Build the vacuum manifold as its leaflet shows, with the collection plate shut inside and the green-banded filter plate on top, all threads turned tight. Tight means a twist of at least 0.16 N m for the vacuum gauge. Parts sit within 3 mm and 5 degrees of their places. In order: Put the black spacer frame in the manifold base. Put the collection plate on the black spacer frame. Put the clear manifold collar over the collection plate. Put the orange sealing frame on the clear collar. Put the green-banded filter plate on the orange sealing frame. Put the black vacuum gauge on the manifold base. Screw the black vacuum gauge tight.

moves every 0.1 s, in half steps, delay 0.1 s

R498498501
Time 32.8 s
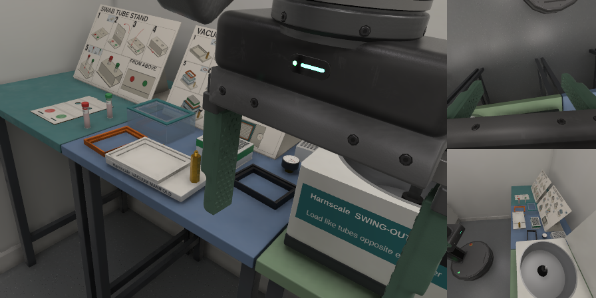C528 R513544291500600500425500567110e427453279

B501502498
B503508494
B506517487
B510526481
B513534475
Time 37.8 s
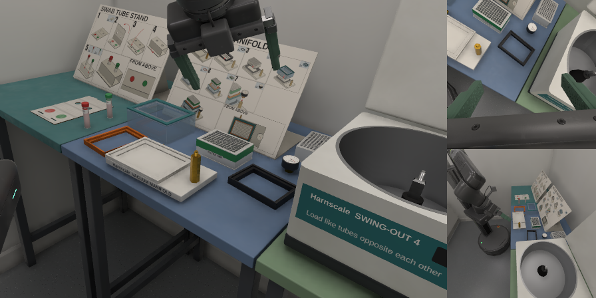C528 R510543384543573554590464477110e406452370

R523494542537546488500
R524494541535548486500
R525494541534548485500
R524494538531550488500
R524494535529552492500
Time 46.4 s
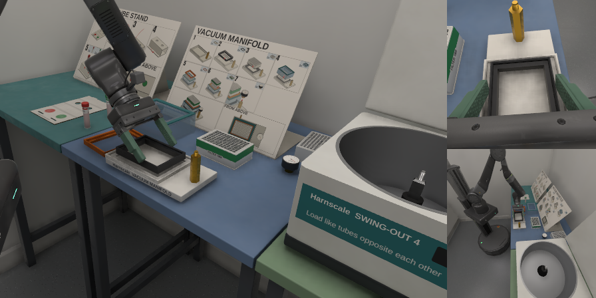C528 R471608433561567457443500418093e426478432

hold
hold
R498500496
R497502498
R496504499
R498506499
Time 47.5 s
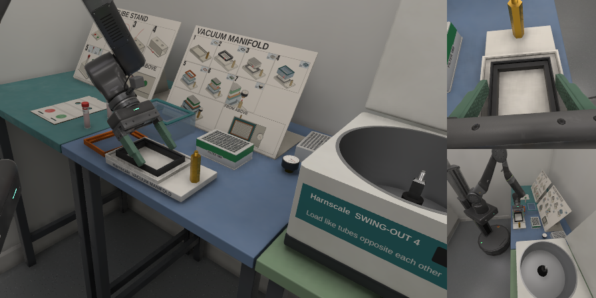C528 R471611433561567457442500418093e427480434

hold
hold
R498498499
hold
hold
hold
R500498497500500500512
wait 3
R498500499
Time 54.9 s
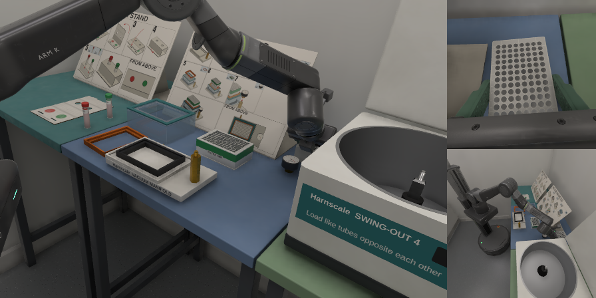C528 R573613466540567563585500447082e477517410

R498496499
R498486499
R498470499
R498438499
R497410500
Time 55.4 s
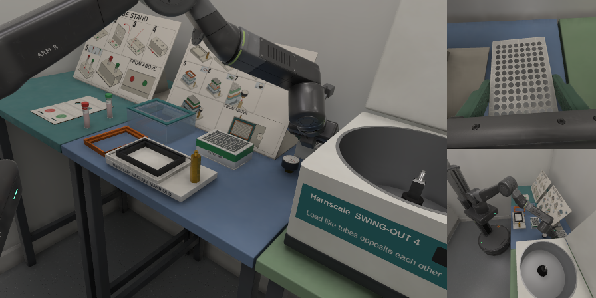C528 R573603466540567563584500447082e475512410

R498390499
R498382499
R498380499
R497380500
R498380499
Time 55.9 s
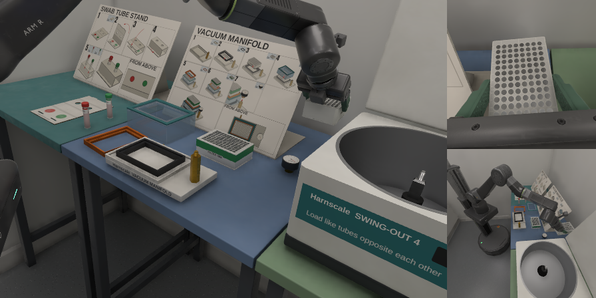C528 R573575466540567563584500447082e466497407

R498380499
R494382498500502500500
R482382497500506500500
R460386490501512498500
R438396483503514500500
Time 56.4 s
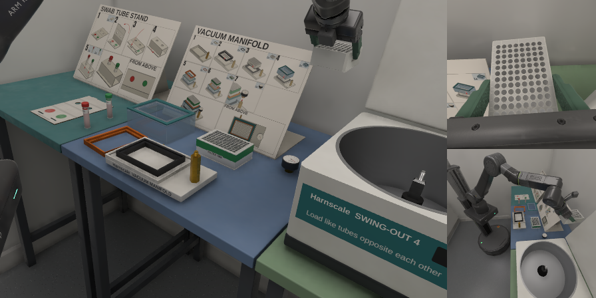C528 R569543465543567561582500442082e455483404

R415414477503512500500
R400438473503508500500
R388470469506504499500
R384498468510504497500
R386522472514506495500
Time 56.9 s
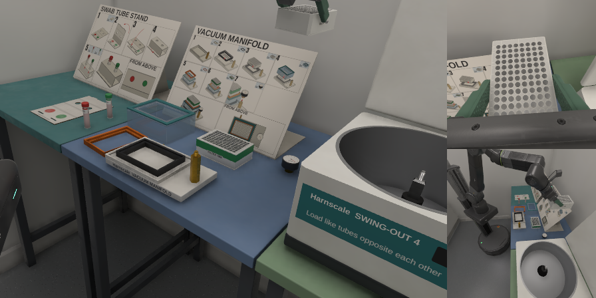C528 R541529457549563561577502436082e428462394

R391540479516510495500
R404556485518518493500
R417562488518526493500
R431558489514532495500
R447550488510532497500
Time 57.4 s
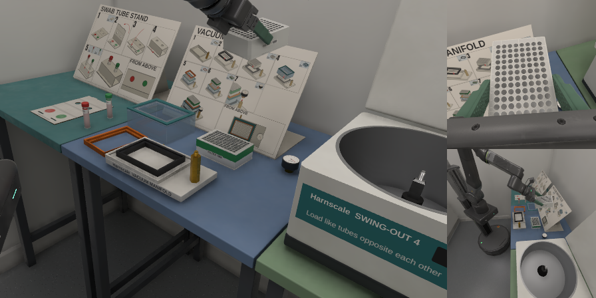C528 R515545453567549556560509421082e412455389

R466534489506524499500
R482516494503514500500
R488512493500508500500
R487516490500510500500e503500492
R488512493500512500500e505498486
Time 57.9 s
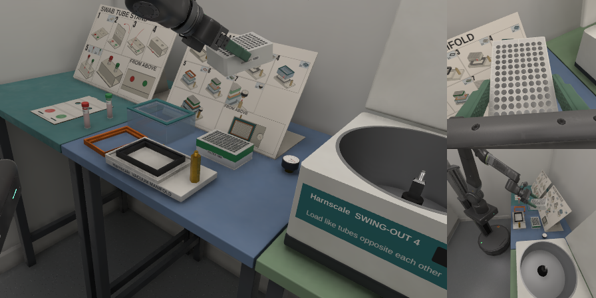C528 R510551451573548548550510414082e410455390

R489508494499510502500e500498493
R488508493499508502500e495498506
R480512493502516501500e490500513
R468522486500530503500
R454530478496544505500
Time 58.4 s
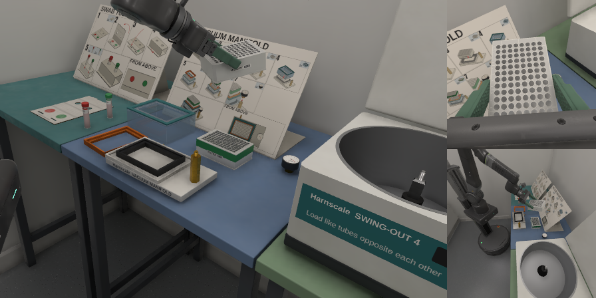C528 R505555449580549535534511407082e409454391

R442534474496552509500
R432534474495554514500
R424532475492556517500
R416532479493558520500
R408536483496558519500
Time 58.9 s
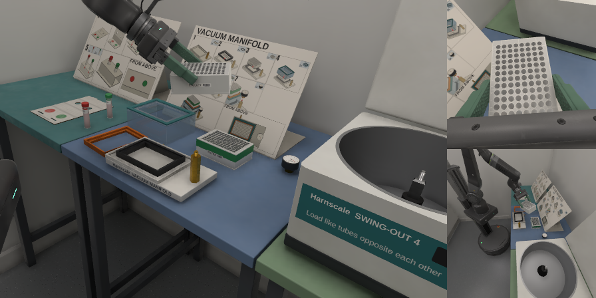C528 R483565442577562484476505403082e406456399

R406548485498556516500
R409572482498550513500
R425592484497540508500
R453604490498524503500
R478604493499512502500
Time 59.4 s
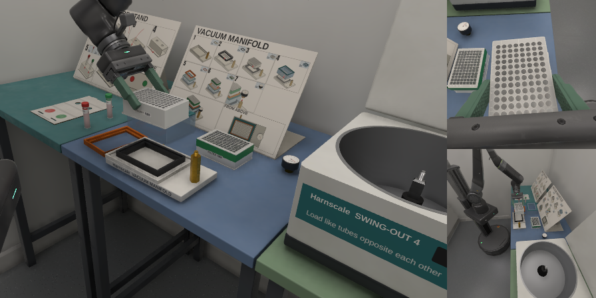C528 R465585439562566458444500417082e412465419

R491592496502504501500
R497570498
R500542497
R500518497
R498504499
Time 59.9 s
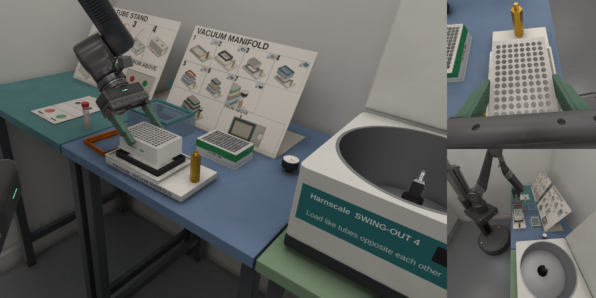C528 R464602438561567457443500418082e419474431

R498500499
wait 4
R500498497
R501498496
hold
hold
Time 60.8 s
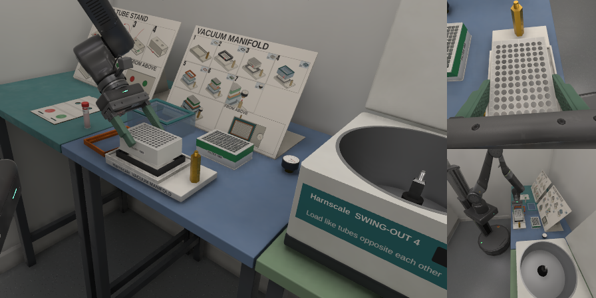C528 R464602438561567457443500418082e419474431

hold
R498500499
R498502499
R498506499
R498508499
R500508497
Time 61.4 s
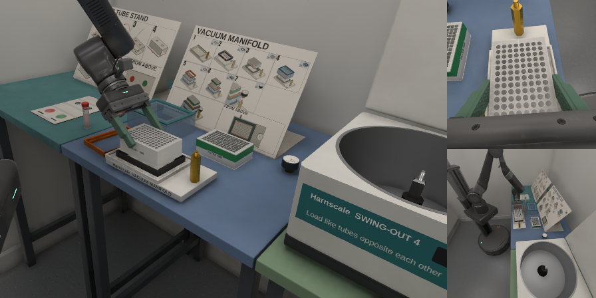C528 R464603438561567457443500418082e420475432

R500508497
R500506497
hold
hold
R500500497500500500511
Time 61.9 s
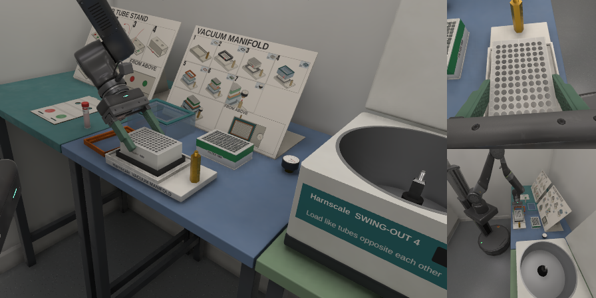C528 R464605438561567457443500418082e420476433

hold
hold
hold
hold
R498490499
R498478499
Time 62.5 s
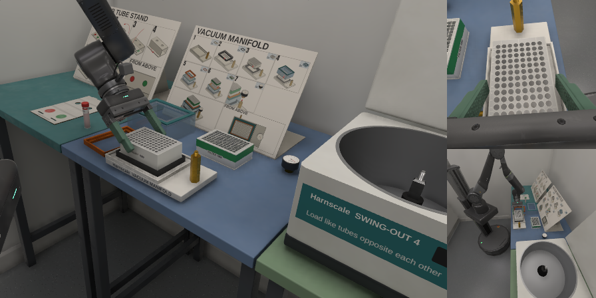C528 R464604438561567457443500418093e420476433

R500458497
R498442499500500500491
R494450511
R490470530500500497474
R482486561498502496500
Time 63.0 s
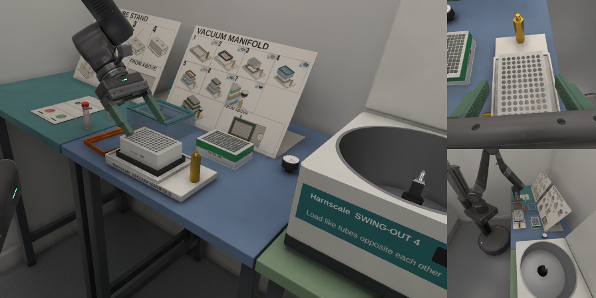C528 R463593442561566457443500418067e415470427

R473494590496502495485
R469498604495502494500
R469498609496502492490
R467498610496502492500
R467498605495502494500
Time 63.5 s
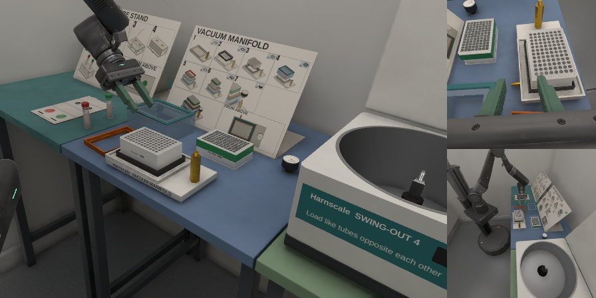C528 R455592470564561453441500419041e409480443

R471504588496500495500
R480510567498500496500
R488514539
R498516513
R500510500
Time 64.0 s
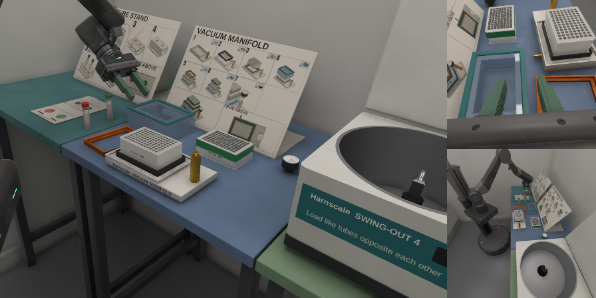C528 R450595486565557451440500420041e406490453

hold
hold
R505502494
R512506487
R527518478
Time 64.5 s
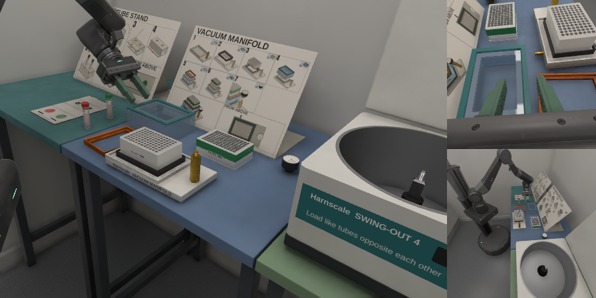C528 R452597485566558451440500420041e407491453

R536530472
R532534474
R522532481
R510522490
R501510496
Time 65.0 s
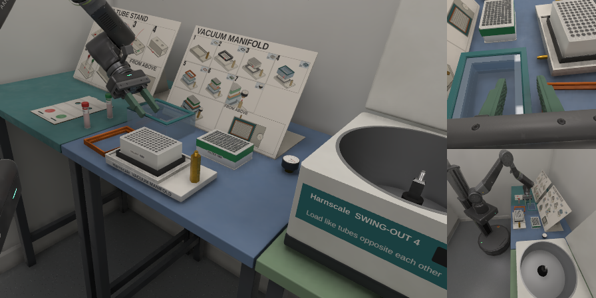C528 R458605480566558451440500420041e412494455

hold
R498500499
hold
hold
R500498497500500500460
R500498497500500500460
R500498497500500500460
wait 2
